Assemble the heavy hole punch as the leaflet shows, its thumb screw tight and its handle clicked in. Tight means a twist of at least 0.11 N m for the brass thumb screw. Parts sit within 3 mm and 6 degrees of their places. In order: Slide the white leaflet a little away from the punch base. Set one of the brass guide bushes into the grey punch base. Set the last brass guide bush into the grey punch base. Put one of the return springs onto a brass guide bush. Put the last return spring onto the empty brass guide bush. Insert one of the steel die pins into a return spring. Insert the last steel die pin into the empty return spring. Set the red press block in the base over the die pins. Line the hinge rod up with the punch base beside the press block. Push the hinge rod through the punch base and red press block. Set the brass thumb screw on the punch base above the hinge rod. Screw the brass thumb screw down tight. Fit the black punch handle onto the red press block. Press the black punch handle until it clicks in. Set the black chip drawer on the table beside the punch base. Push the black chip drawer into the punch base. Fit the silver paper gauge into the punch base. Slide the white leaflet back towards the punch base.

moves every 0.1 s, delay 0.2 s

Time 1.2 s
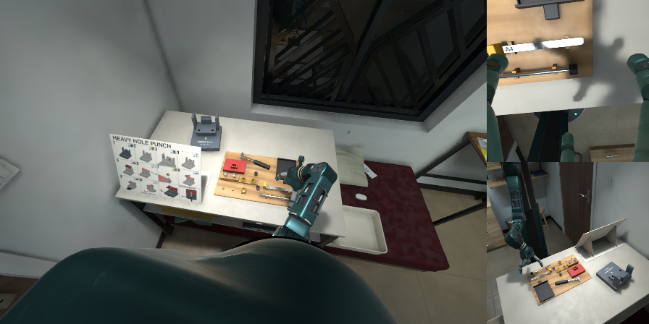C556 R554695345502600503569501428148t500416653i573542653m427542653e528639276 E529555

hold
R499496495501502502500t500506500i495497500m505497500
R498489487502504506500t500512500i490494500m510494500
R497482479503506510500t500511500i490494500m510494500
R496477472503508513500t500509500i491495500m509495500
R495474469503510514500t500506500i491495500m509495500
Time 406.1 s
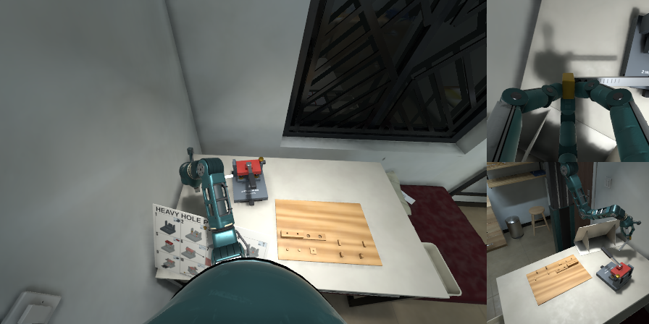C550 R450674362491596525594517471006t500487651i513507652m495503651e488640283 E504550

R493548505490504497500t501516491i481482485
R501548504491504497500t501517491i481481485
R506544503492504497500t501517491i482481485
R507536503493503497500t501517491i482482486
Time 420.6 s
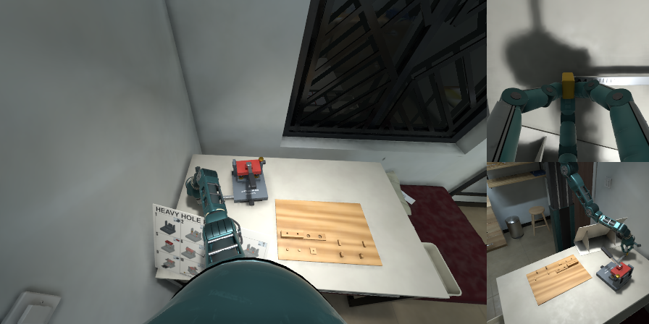C550 R451708364502600505591500459007t500486651i513507652m495503652e485633293 E504550

Rt501514492i486485489m503496497
Rt501514492i486485489m503496497
R501500500t501514492i486485489m503496497
R509500501t501514493i486485489m503496498
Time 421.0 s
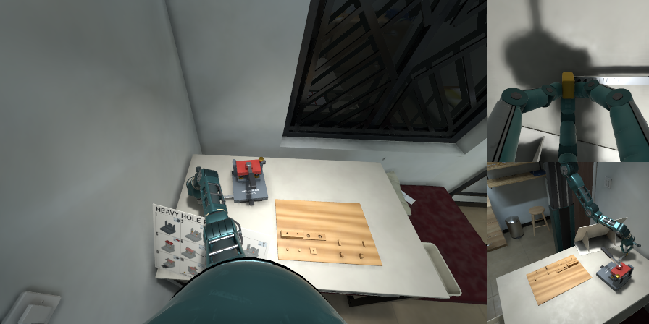C550 R451708364502600505591500459007t500486651i513507652m495503652e485633293 E504550

R519500502t501514493i486485489m503496498
R527500503t501514493i486485489m503496498
R530500503t501514493i486485490m504496498
R529501503t501514493i486485490m503496498
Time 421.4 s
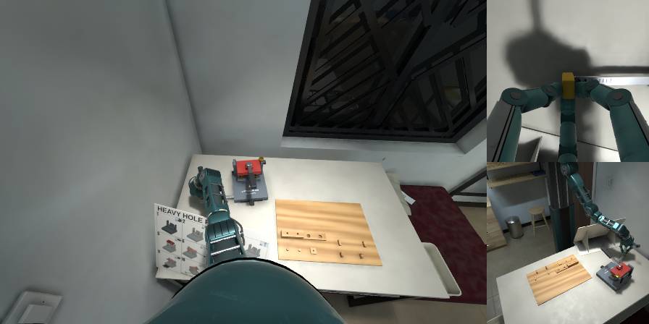C550 R457708365502600505591500459007t500486651i513507652m494503651e488634293 E504550

R528502503t501513493i486485489m504496497
R525501502t501515492i485484488m506494496
R522501502t501517491i483483486m509493494
R517501502t501519490i483483486m509492494
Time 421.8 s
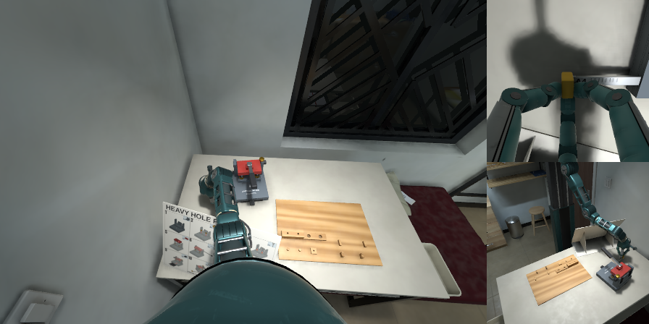C550 R467708366502600506592501460007t500485652i512507652m495503652e494635293 E504550

Rt501519490i483482486m508493494
Rt501519490i483482486m508493494
R503500500t501519490i483482486m508493494
Rt501519490i483482486m508493495
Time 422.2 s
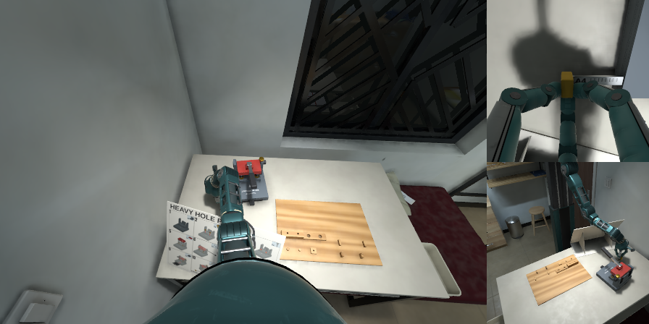C550 R470708367502600505592501460006t500485652i511507651m496503651e494635293 E504550

Rt501519490i483482486m507493495
R504500500t501519490i483482486m507493495
R505500501t501519489i483482485m507493494
R506500501t501519489i484482485m507492494
R507500501t501519490i484482486m507493495
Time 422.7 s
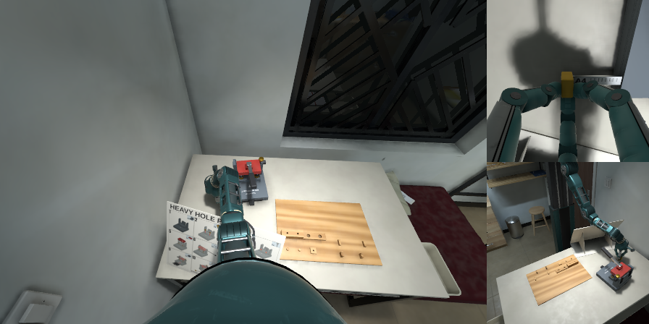C550 R471708367502600505592500460006t500485652i511507651m496503651e494635293 E504550

Rt501519489i484482486m506493495
Rt501519489i484482486m506492495
Rt501519489i484481486m506492495
Rt501519489i484481486m506492495
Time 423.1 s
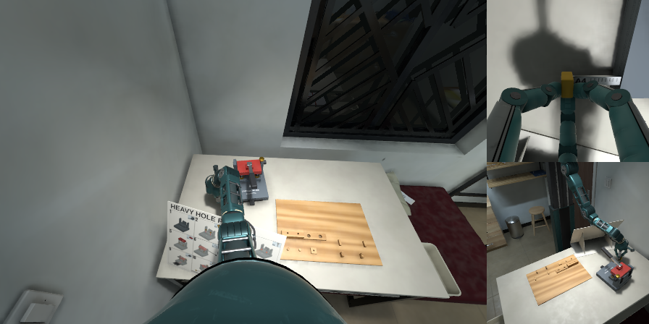C550 R472708367502600505592500460006t500485652i511507651m495503651e495635293 E504550

Rt501519489i484481486m506492495
Rt501519489i484481486m506492495
Rt501517491i484486488m505493496
R503500500t501508496i493492495m502497498
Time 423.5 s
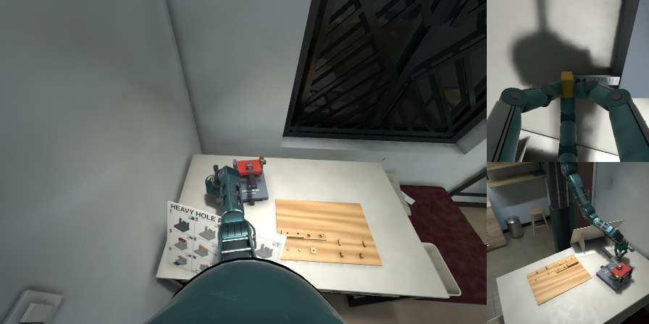C550 R472708367502600505591500460006t500485652i511507651m495503651e495635293 E504550

R500499500t500499500i501500500m499500500
hold
Rt500499500i501501500m498501500
R501501500500500500500t500498500m498501500
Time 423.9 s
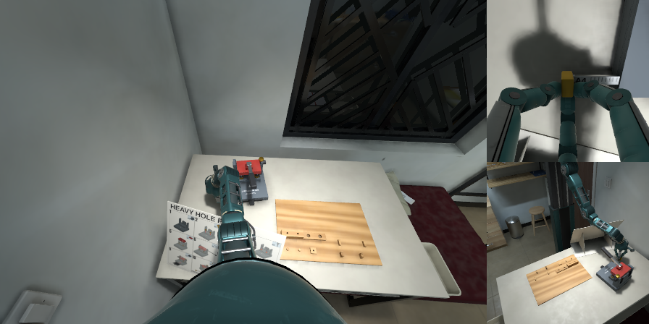C550 R470707367502600506591500459009t500483652i514508652m494503652e494635293 E504550

R501501500t500496500i502501499m497502500
R501494499t500490500i509505500m487508501
R501483499t500489500i511506500m484509501
R501475500t500493500i508504501
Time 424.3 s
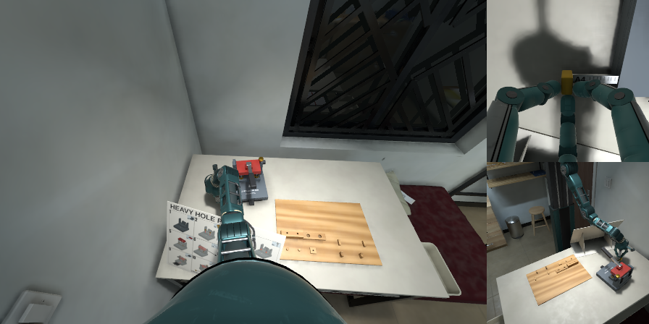C550 R470706367502600506591500460018t500478653i516509652m490506652e494636292 E504550

R500472501t500499500
R497468499501499501500
R492463497502498501500m498501500
R488458495503496502500
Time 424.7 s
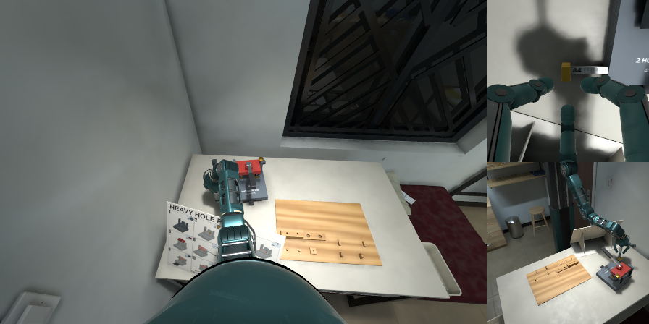C550 R470694366501600507592501460038t500472653i524514652m477513653e494637289 E504550

R484453494503494503500
R482451493504494503500
R481450494504494503500
R481450493504494504500
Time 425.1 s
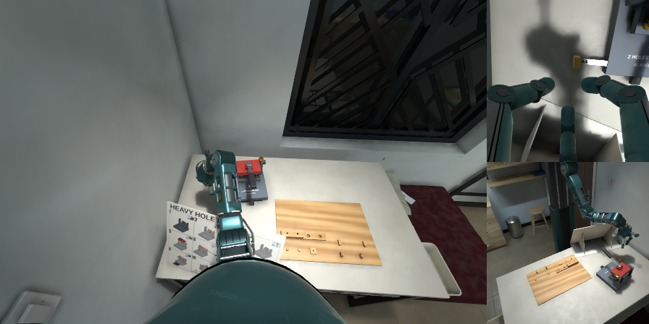C550 R464674364497599512594507467038t500473653i524514653m476514653e492637289 E504550

R481450494504494504500
R481450493504494503500
R482450493504493503500
R481450494505493504500
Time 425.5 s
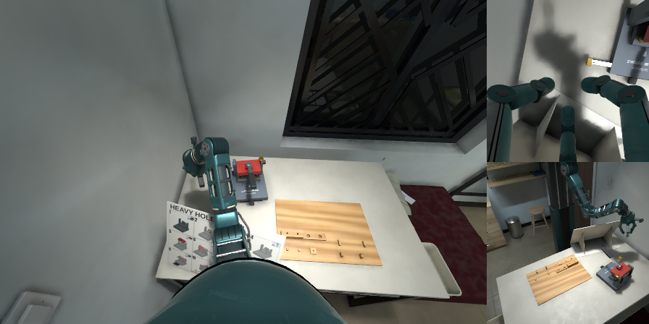C550 R456653361491598518596513476038t500473653i524514653m476514653e489635292 E504550

R482450495505494504500
R482450494504494503500
R482452493504494503500
R484459494503495503500
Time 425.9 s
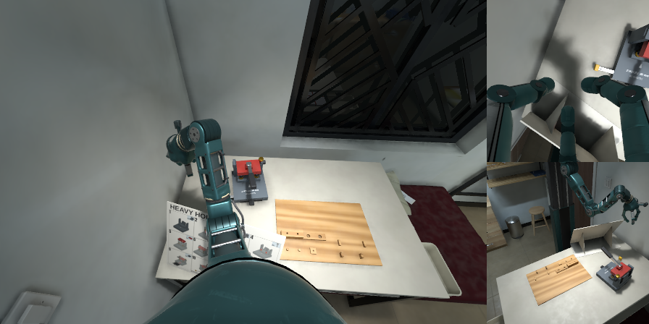C550 R447631359484596524597520486038t500473653i524514653m476514653e485628299 E504550

R487467496503496503500
R493480498
R498492499
R500499500500499500500
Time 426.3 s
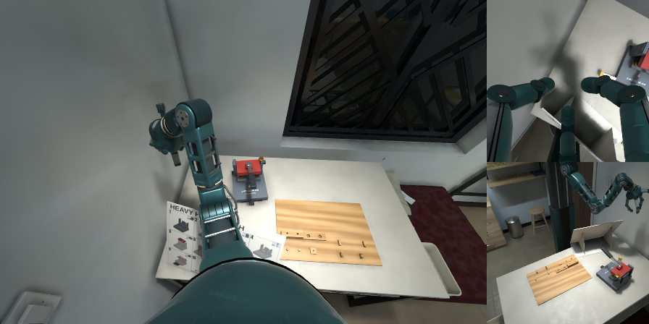C550 R442617357479594528597524493038t500473653i524514653m476514653e482622304 E504550

hold
hold
B494500500
B483500500
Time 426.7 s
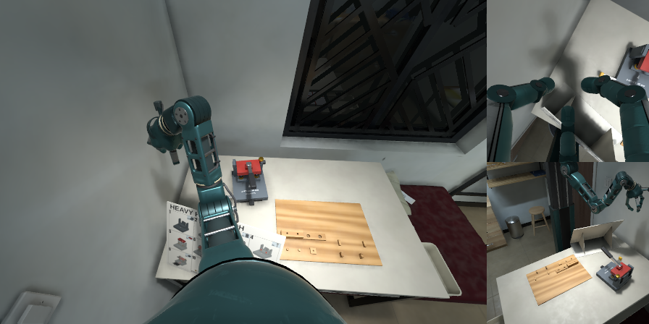C550 R442617357479594528597524494038t500473653i524514653m476514653e481622305 E504550

B475500501
B476500502
hold
B496500498
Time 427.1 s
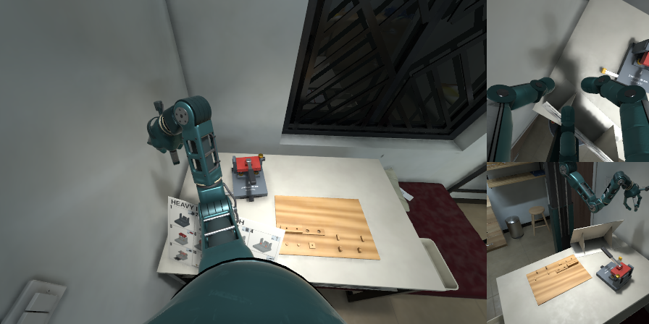C550 R442617357479594528597524494038t500473653i524514653m476514653e482622305 E504550

B501500490
B501500481
B501500474
R502498496 B500500468
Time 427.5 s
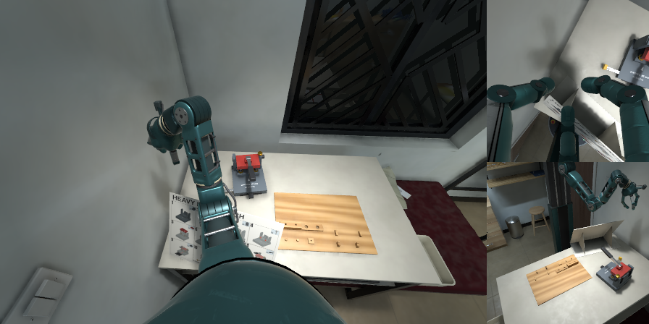C551 R442617356479594527597524494038t500473653i524514653m476514653e482622303 E504550

B500500462
B500500456
B500500450
R500502504499501500500 B500500445
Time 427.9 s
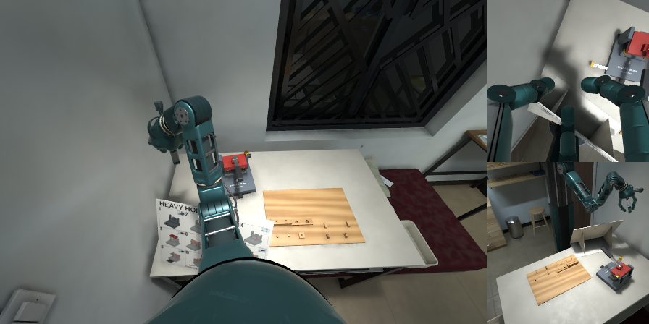C550 R442616357479594528597524494038t500473653i524514653m476514653e482622306 E504550

B500500440
B500500435
R502498497 B500500430
B500500426
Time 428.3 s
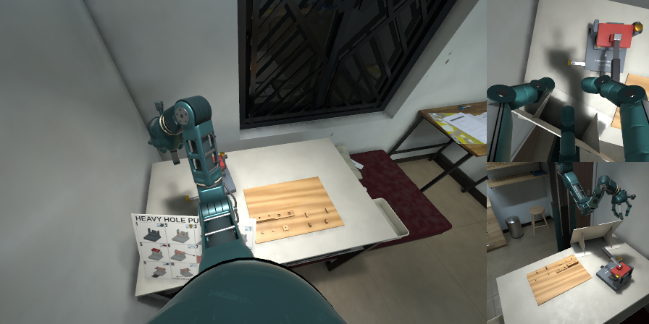C550 R442617357479594527597524493038t500473653i524514653m476514653e482622304 E504550

B500500422
B500500420
B500500417
B500500416
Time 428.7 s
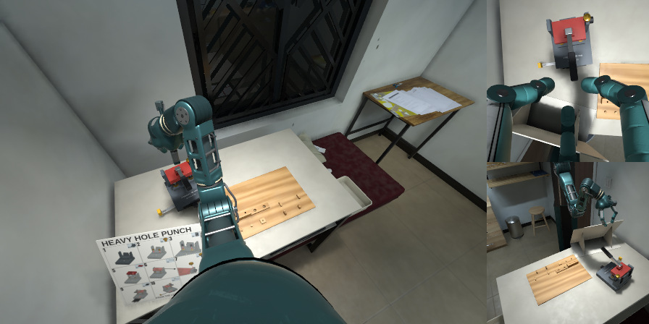C550 R443617357479594527597524493038t500473653i524514653m476514653e482622305 E504550

B500500414
B500500413
B501500413
R500500501 B501500414
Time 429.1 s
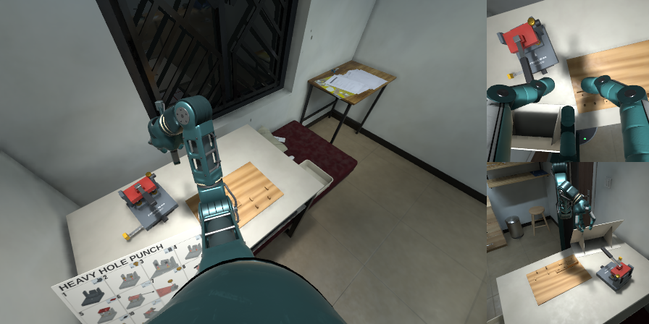C550 R442617357479594527597524493038t500473653i524514653m476514653e482622305 E504550

B500500414
B500500416
B500500419
B500500421
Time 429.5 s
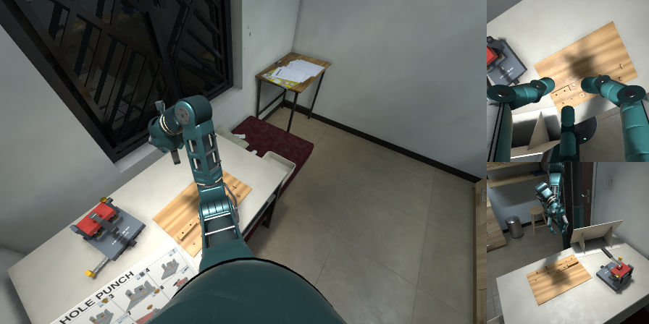C550 R443617357479594527597524493038t500473653i524514653m476514653e482622305 E504550

B500500424
B500500428
B500500433
R499500499 B500500438
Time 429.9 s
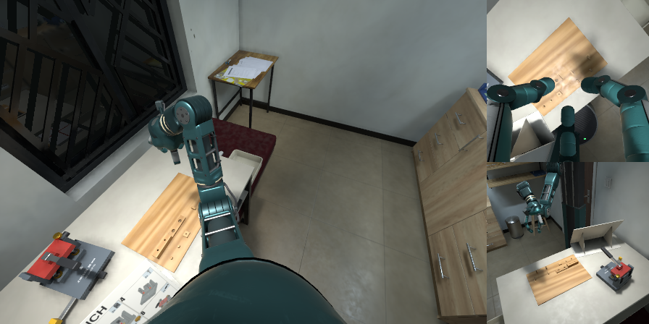C550 R443617357479594527597524493038t500473653i524514653m476514653e482622305 E504550

B500500443
B500500449
B500500455
B500500461
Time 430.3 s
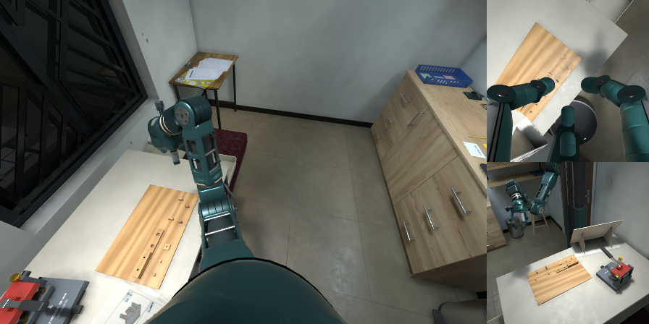C550 R442617357479594527597524493038t500473653i524514653m476514653e482622305 E504550

B500500467
R499500500 B500500473
B501500481
B501500488
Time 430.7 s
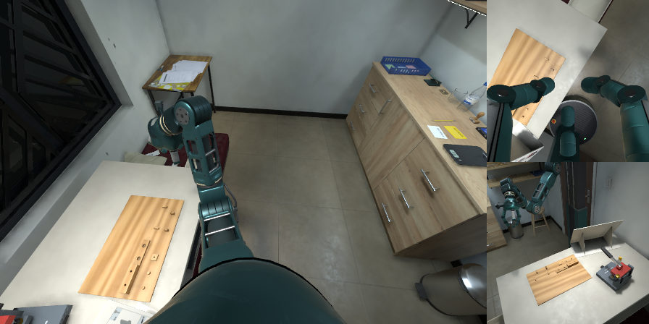C550 R442617357479594527597524493038t500473653i524514653m476514653e482622305 E504550

R499500499 B500500495
hold
R499500499
hold
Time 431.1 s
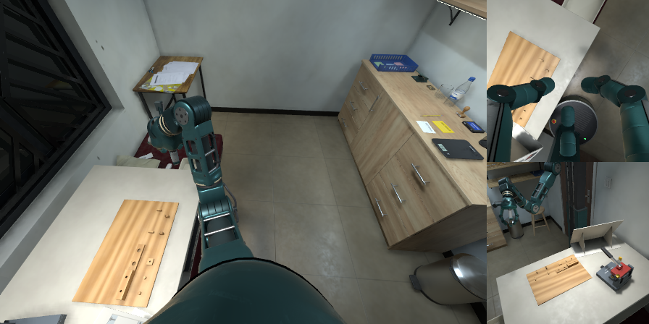C550 R442617357479594527597524493038t500473653i524514653m476514653e481622304 E504550

R500500500500499500500
hold
hold
E506499
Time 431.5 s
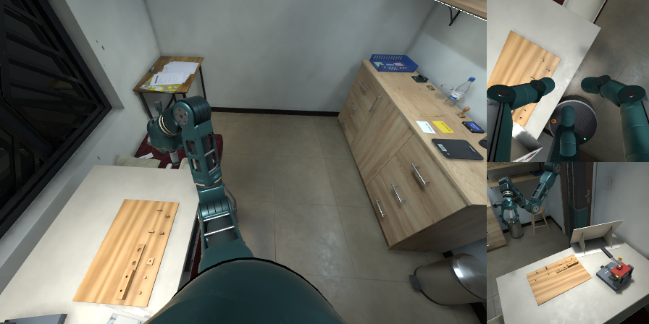C550 R442617357479594527597524494038t500473653i524514653m476514653e482622305 E504550

E523499
E551498
E584497
E615496
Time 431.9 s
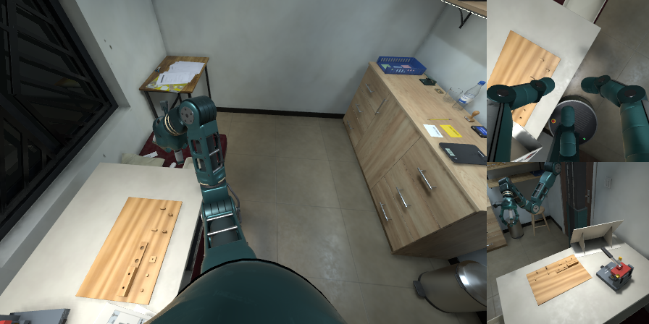C550 R452617361481594529596524486038t500473653i524514653m476514653e488622306 E509550

E639495
E653494
E658494
E654494
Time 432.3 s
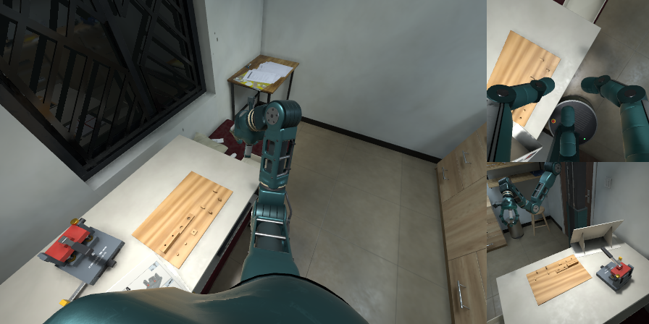C549 R526617366498594534575524439038t500473653i524514653m476514653e528622301 E539549

E640495
E617496
E586497
E551498
